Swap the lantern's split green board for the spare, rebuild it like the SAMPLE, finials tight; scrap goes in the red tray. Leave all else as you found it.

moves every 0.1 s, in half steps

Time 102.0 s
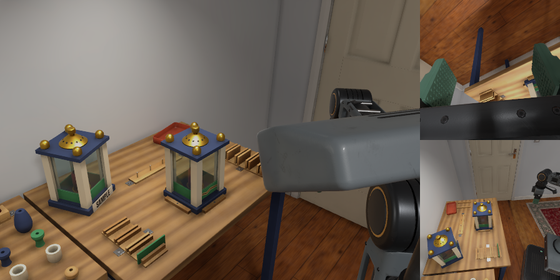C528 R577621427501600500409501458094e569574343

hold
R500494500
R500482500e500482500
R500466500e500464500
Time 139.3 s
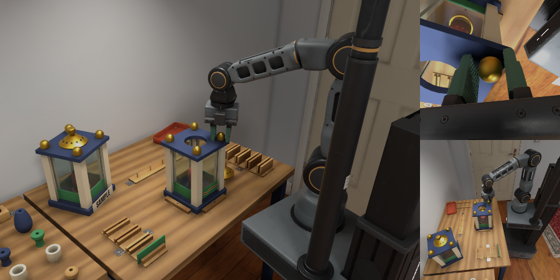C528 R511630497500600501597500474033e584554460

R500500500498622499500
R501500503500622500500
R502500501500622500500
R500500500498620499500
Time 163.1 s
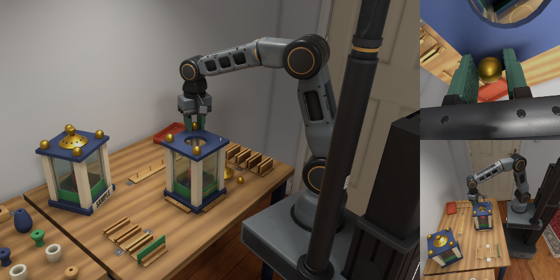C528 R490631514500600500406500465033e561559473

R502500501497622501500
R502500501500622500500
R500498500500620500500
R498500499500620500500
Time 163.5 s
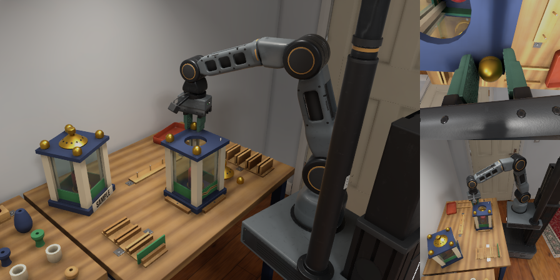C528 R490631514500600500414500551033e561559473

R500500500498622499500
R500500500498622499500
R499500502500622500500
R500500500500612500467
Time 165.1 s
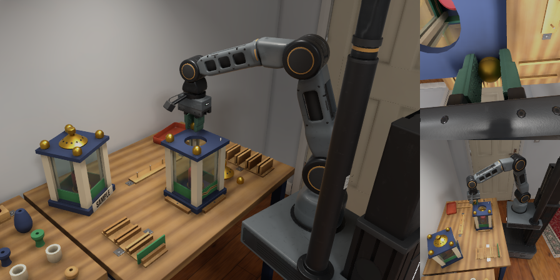C528 R490631514500600500412500548025e561559473

R502498501502378501500
R502498501502380501500
R500498500502380501500
R500500500501378503500
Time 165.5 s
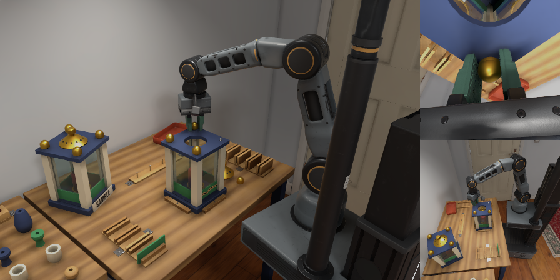C528 R490631514500600500407500462025e561559473

R500498500501378503500
R500498500502378501500
R500498500502378501500
R500500500500378500500
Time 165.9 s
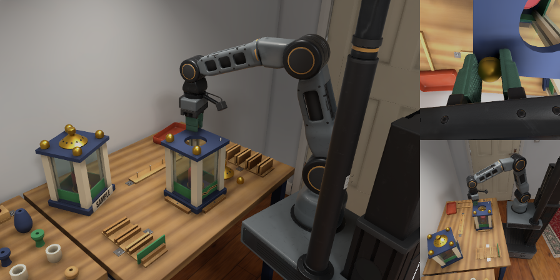C528 R490631514500600500472500404025e561559473

R500498500500380500500
R500498500502380501500
R500498500502378501500
R500500500502378501500
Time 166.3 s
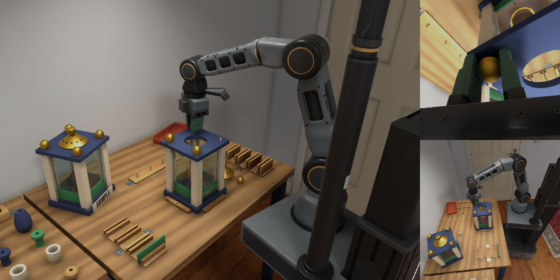C528 R490631514500600500557500418025e561559473

R500500500502378501500
R500498500502378501500
R500498500502378501500
R500498500501380503500
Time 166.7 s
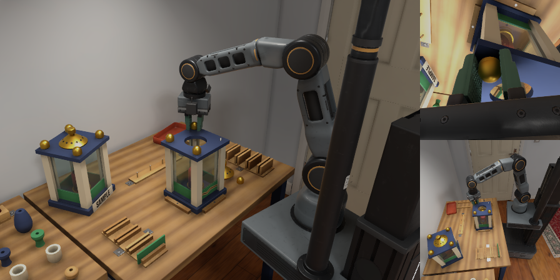C528 R490631514501600500600499494025e561559473

R500498500501380503500
R500500500501386503500
R500500500501428503500
R500500500501474503500
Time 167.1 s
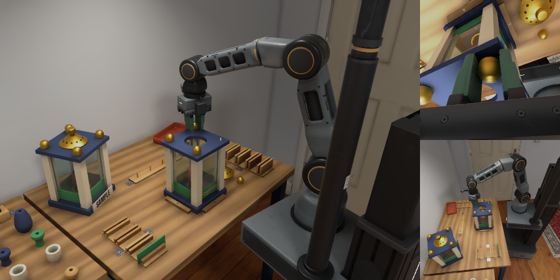C528 R490631514500600500583500555025e561559473

hold
hold
R500500500500500500510
R500500500500500500508
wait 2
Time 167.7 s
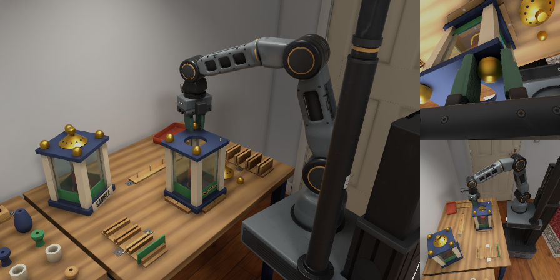C528 R490631514500600501583500556032e561559473

hold
hold
R500498500500508500500
R500498500498550499500
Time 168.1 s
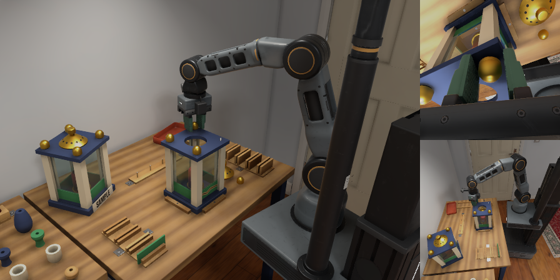C528 R490630514500600501587500550033e561559473

R500500500498594499500
R500502500500616500500
R500500500500620500500
R500498500500622500500
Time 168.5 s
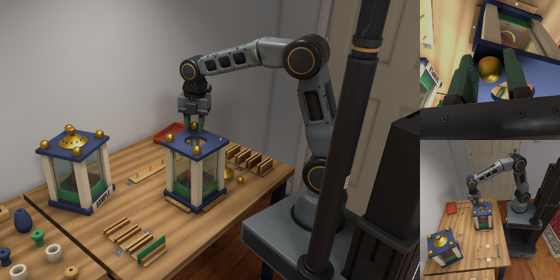C528 R490631514500600500595500469033e561559473

R502500501498622499500
R500500500498622499500
R500500500500622500500
R500500500500620500500
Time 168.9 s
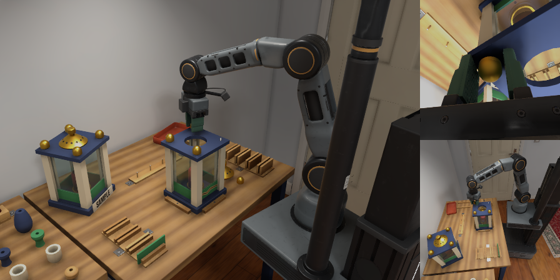C528 R490631514500600501535501406033e561559473

R500500500498620499500
R500500500498622499500
R500500500500622500500
R500500500500622500500
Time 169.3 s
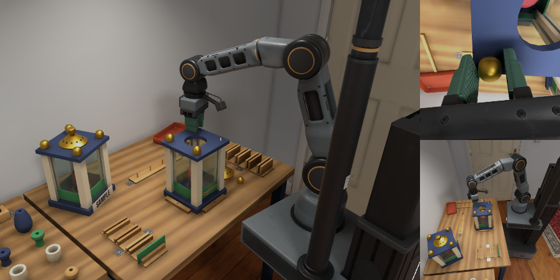C528 R490631514500600500448500414033e561559473

R500500500498622499500
R500500500498620499500
R500500500500620500500
R500500500500622500500
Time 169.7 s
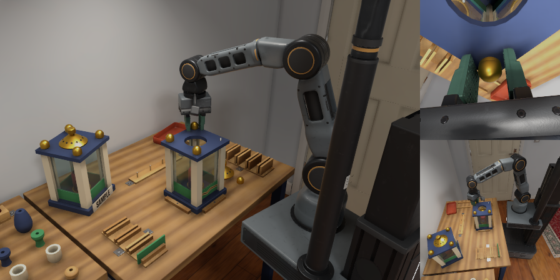C528 R490631514500600500401500486033e561559473

R500500500500622500500
R502500501500622500500
R500500500500620500500
R500498500497622501500
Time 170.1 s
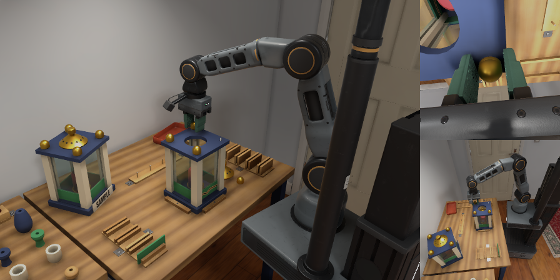C528 R490631514500600501428500569033e561559473

R500500500497622501500
R502500501500622500500
R500500500500612500467
R500500500500570500500
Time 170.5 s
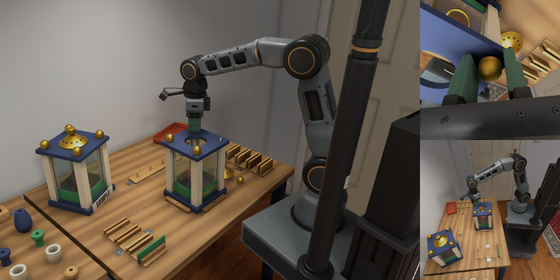C528 R490631514499600500502500600033e561559473

R500500500498526499500
hold
R500500500500500500500
hold
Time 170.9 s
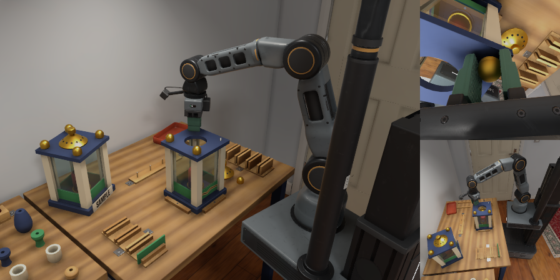C528 R490631514500600500507500600025e561559473

R500500500500492500500
R500500500502450501500
R500500500502406501500
R500500500502384501500
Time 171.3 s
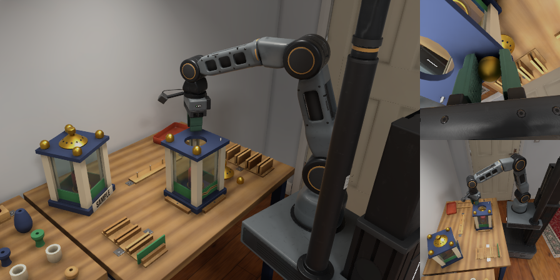C528 R490631514500600500462500593025e561559473

R500500500502378501500
R500500500502378501500
R500498500502378501500
R500498500502378501500
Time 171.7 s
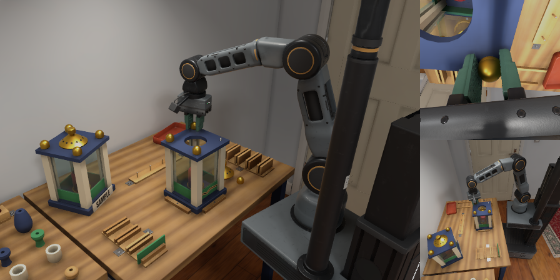C528 R490631514500600500404500528025e561559473

R500498500502378501500
R500498500501380503500
R500498500501378503500
R500500500501378503500
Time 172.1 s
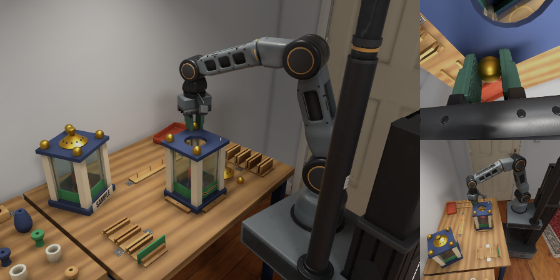C528 R490631514500600500418500442025e561559473

R500500500502378501500
R500500500502378501500
R500500500502380501500
R500500500500380500500
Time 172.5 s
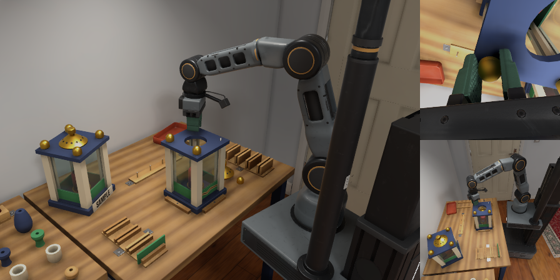C528 R490631514500600500493500400025e561559473

R502500501500378500500
R502500501502378501500
R502500501502378501500
R502500501502378501500
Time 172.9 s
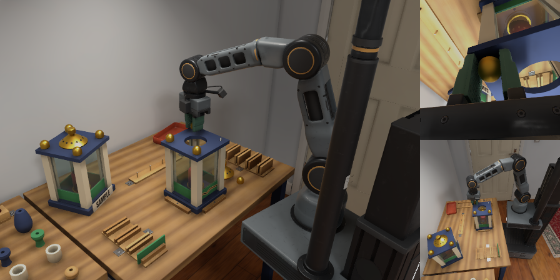C528 R490631514500600500574500433025e561559473

R502500501502378501500
R502500501502378501500
R502498501502378501500
R499500502501380503500
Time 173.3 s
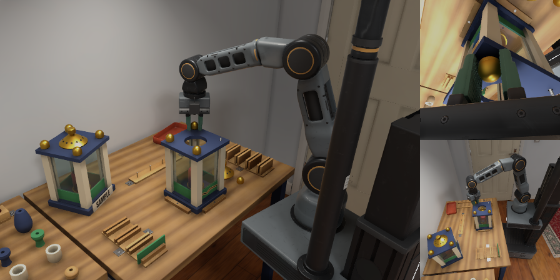C528 R490630514501600500599499516025e561559473

R499500502501388503500
R499500502501428503500
R499500502501472503500
hold
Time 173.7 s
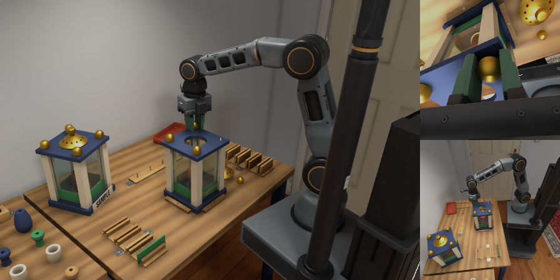C528 R490630514500600500583500556025e561559473

hold
R499500502501502503510
R499500502501502503508
hold
R499500502500500500500
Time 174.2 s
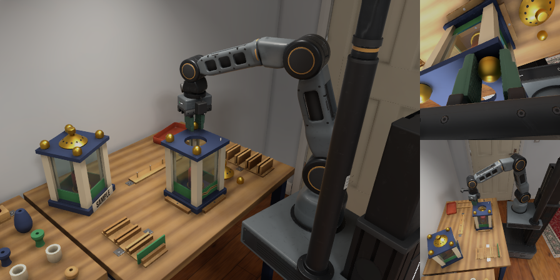C528 R490630514500600500583500556029e561559473

hold
hold
R501498498499510502500
R500498500500550500500
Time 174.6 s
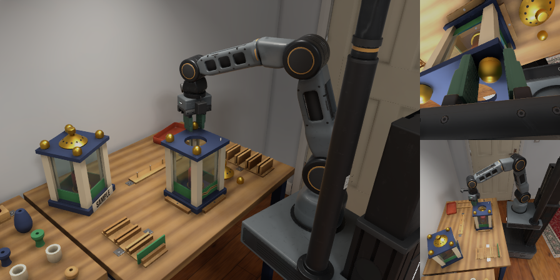C528 R490630514500600500584500554033e561559473

R500500500500594500500
R500502500498616499500
R500500500498622499500
R500500500498622499500
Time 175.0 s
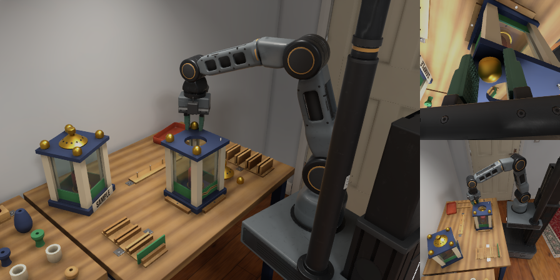C528 R490630514500600500598500479033e561559473

R500500500500622500500
R502500501500622500500
R500500500498620499500
R500500500498620499500
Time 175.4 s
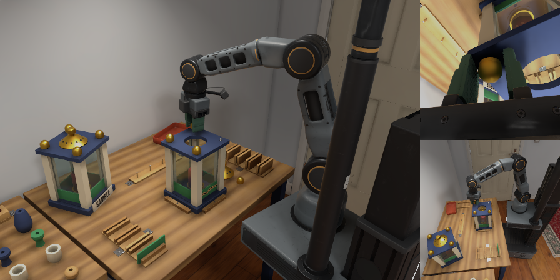C528 R490630514500600500545500411033e561559473

R500500500500622500500
R500498500500622500500
R500498500498620499500
R500500500498620499500
